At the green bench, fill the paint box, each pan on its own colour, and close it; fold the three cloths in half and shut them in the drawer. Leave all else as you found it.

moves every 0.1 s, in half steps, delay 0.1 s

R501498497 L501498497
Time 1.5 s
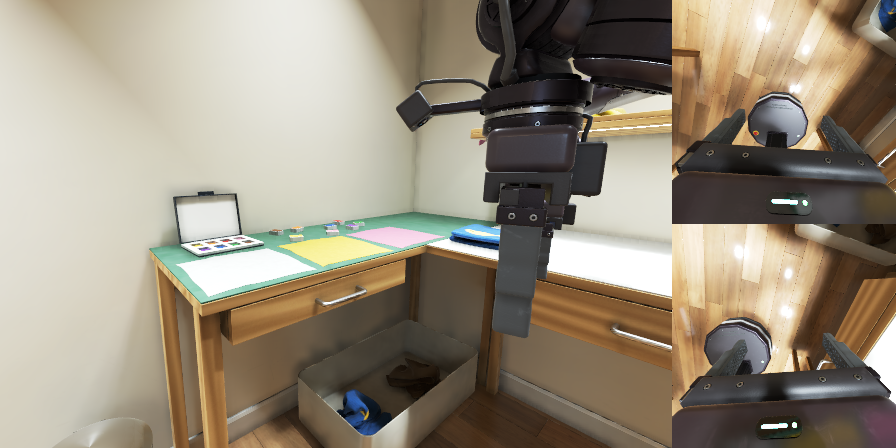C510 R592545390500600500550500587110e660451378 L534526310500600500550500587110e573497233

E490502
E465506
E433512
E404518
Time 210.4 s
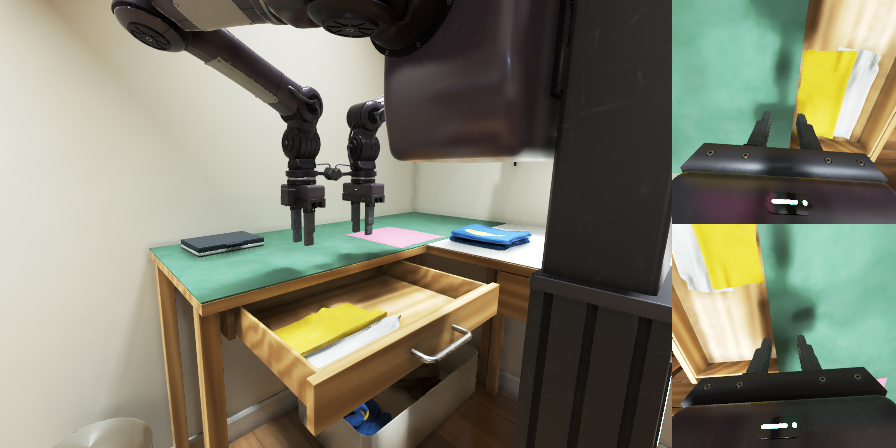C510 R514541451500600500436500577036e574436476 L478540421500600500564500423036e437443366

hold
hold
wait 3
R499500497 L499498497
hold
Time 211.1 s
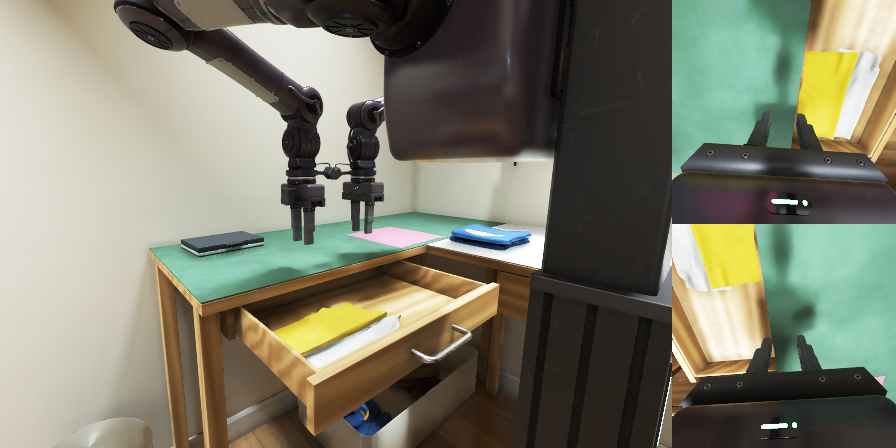C510 R514540452500600500436500577036e575436476 L478540421500600500564500423036e437443367

hold
hold
B501499496
B503498485
L501500498 B507495470
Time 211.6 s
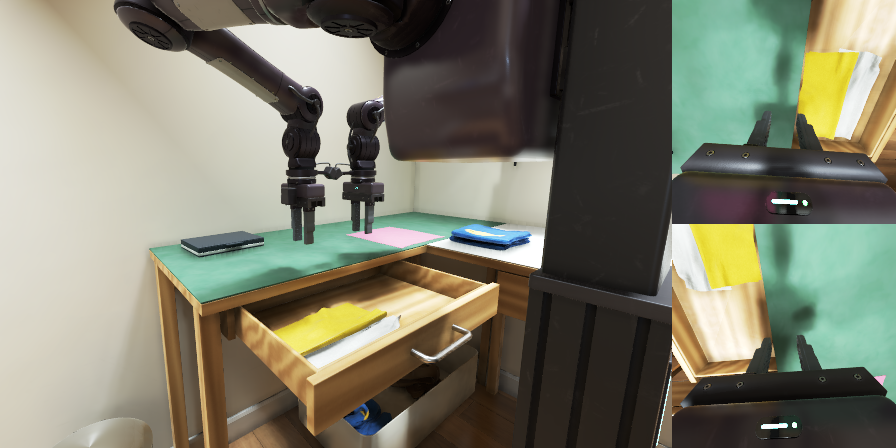C510 R515540452500600500437500577036e575436476 L479540422500600500563500423036e437443368

B510492455
R503500502 B513490444
B514489436
B515488432
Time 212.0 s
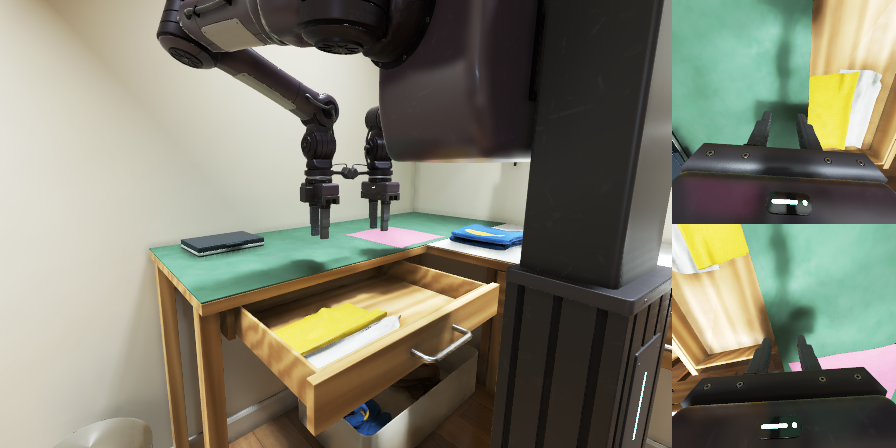C510 R530540464500600500449500586036e590436478 L489540439500600500551500414036e440443388

B515488432
B514489437
B512490445
B509492457
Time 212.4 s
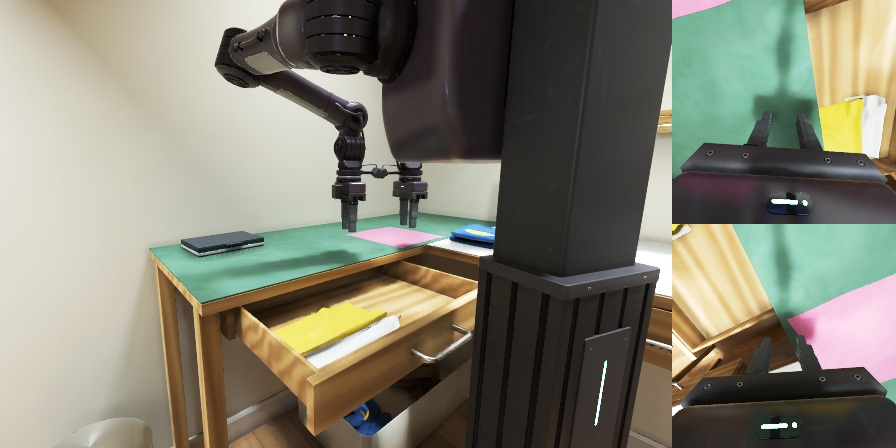C510 R553540475500600500467500594036e615436477 L508540459500600500533500406036e449443420

B506495471
B503498487
hold
hold
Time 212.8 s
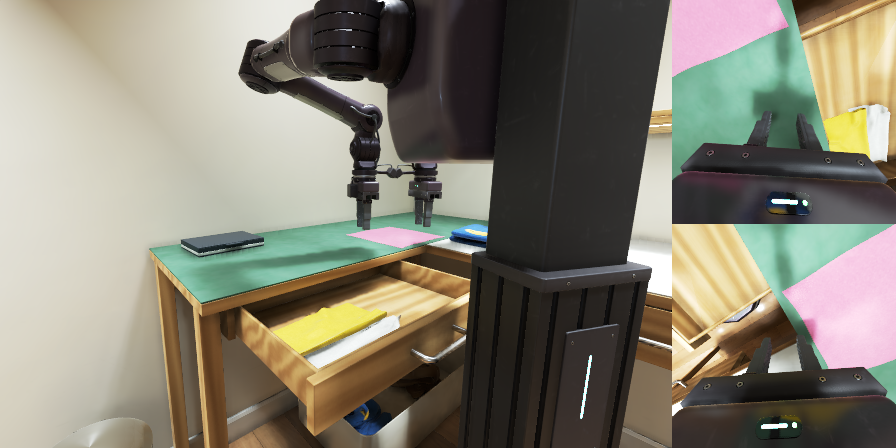C510 R562540478500600500474500597036e627436475 L516540465500600500526500403036e456443434

hold
hold
hold
hold
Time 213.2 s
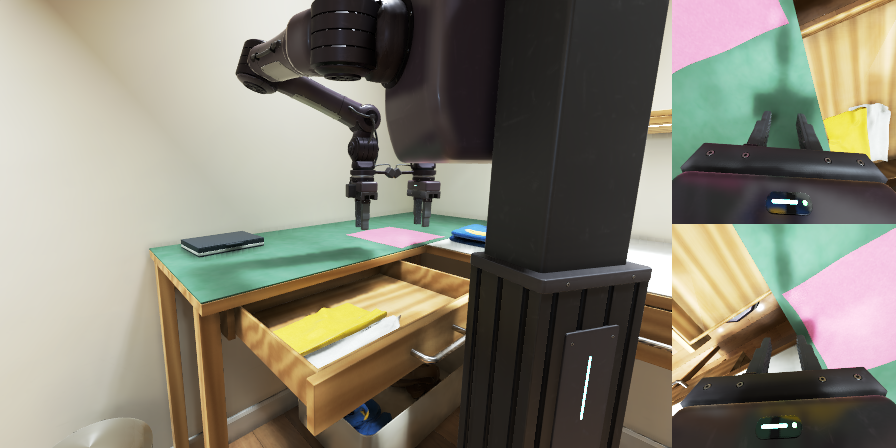C510 R561540478500600500474500597036e626436475 L515540465500600500526500403036e455443433

hold
hold
R501500508500498500512 L503500504500498500518
R504500521500494500500 L506500513500494500500
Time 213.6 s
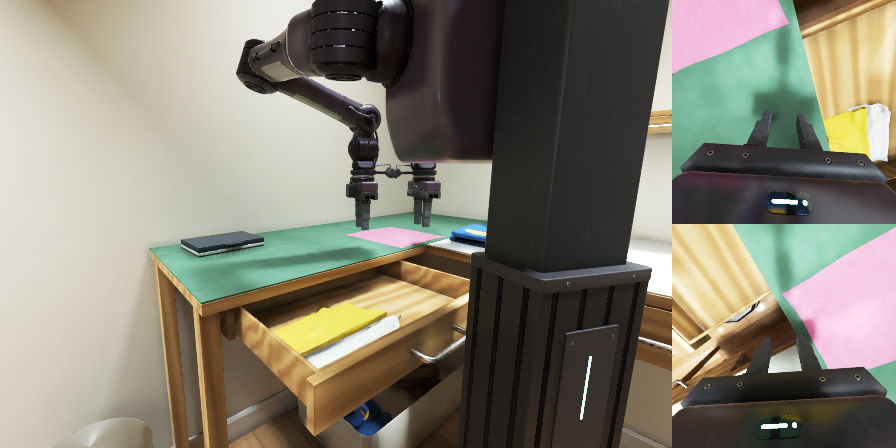C510 R561540478500600500474500596036e626436475 L516540465500600500526500404036e456443433

R506500533500492500500 L511500522500492500500
R507500545500490500500 L514502530500490500500
R509502558500488500500 L519502539500486500500
R510504566502484500500 L521502543500484500500
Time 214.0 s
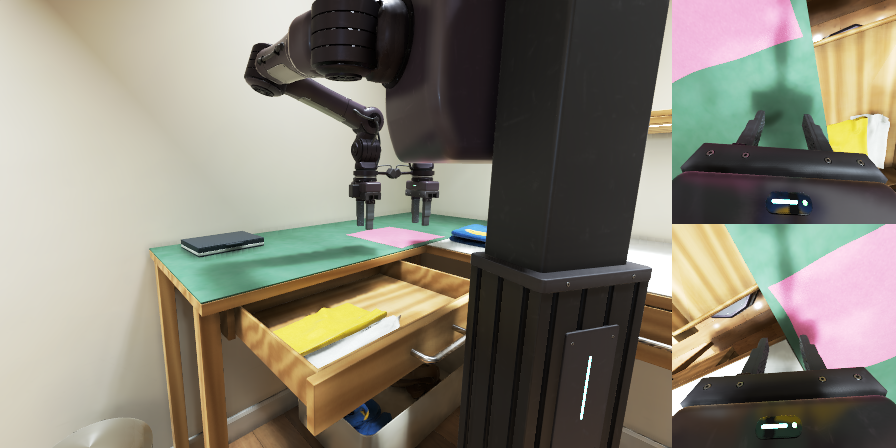C510 R562541487500600500467500594048e626436475 L518541471500600499533499406054e459444436

R511504574502482500500 L522504549502484500500
R511502576500482500500e475500505 L524504551502482500500
R511502576500482500500e471498505 L526504552500482500500e549502526
R511502578502482500500 L526502552500482500500e554488523
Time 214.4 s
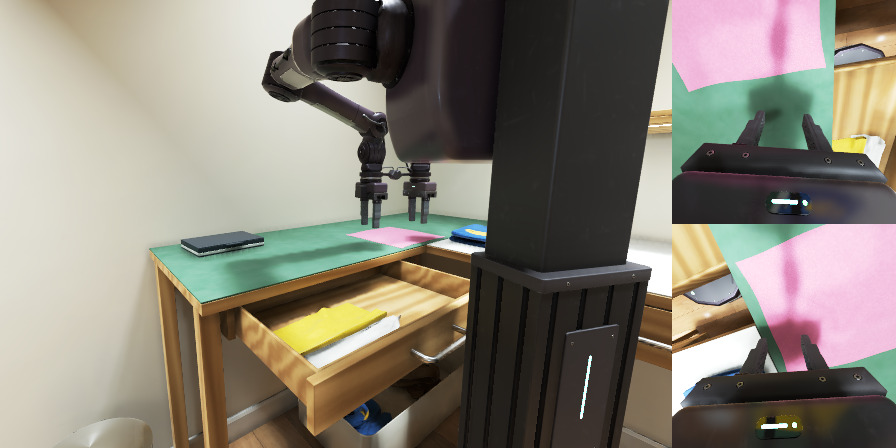C510 R565542504500600499455501589048e624436475 L523542483500600500545500411054e467446441

R511502578502482500500e471520508 L524502551502482500500e556494521
R511502576502482500500e467528510 L524502551502482500500
R507506571502484500500e461528509 L522506549502484500500
R506510565502484500500e455536509 L519512543500484498500
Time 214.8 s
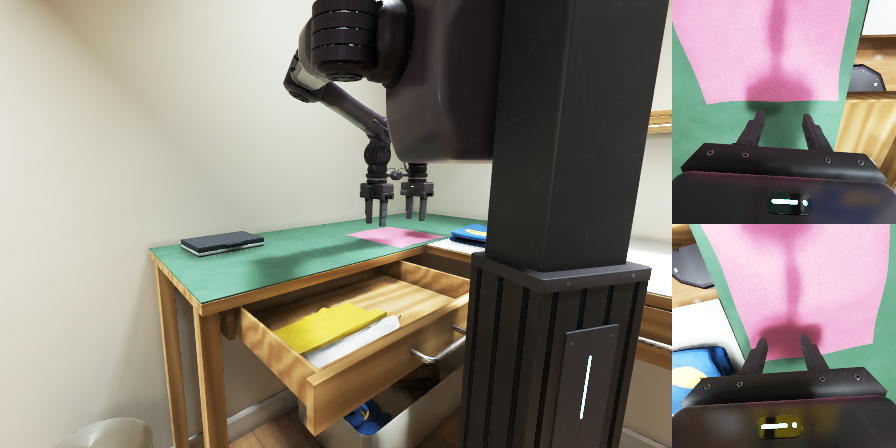C510 R567543522500600500443500582048e619439477 L529543495500600500557500418054e479445446

R504518553500488500500 L512520534500488498500
R499522538500492500500 L507522527502492500500
R497518526502494500500 L504520519502494500500
R500514516502496500500 L503514510502496500500
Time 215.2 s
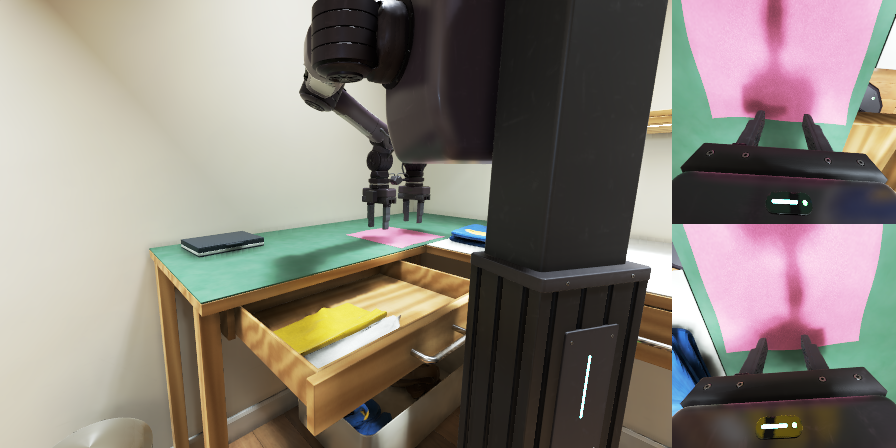C510 R568547533500600499436500577048e610445478 L532548503500600500564500423054e489449448

R499506506502498500500 L502508502
hold
L498498498
hold
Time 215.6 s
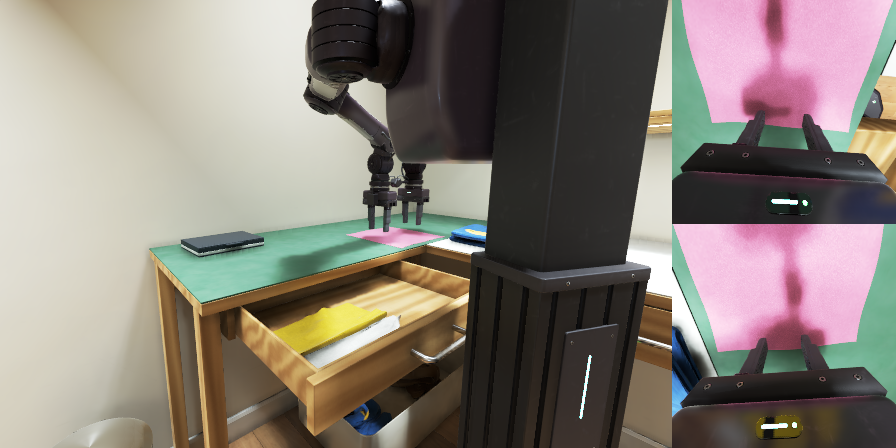C510 R568549535500600500435500576048e608447478 L532549504500600500565500424054e491451448

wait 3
L497498496500498500500
R500498496
hold
hold
R500506496 L499504496
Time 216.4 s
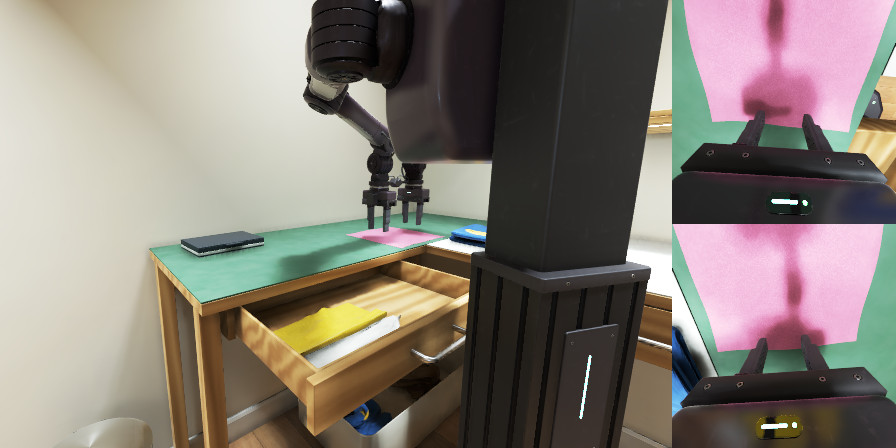C510 R568549535500600500435500576048e608447478 L532549504500600500566500424054e491451448

R500512496 L500512496
R500516496 L500518498
R500518496 L498520498
R500518496 L499518496
